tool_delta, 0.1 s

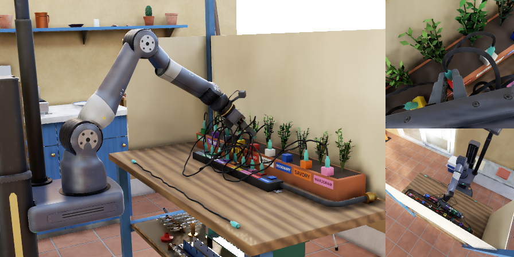R 213 365 1802, 70 71 9, 12 0 -99, 12. Base. Camera 505, -1 19 98, 100 4 0

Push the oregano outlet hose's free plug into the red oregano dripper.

R496500503500501500488
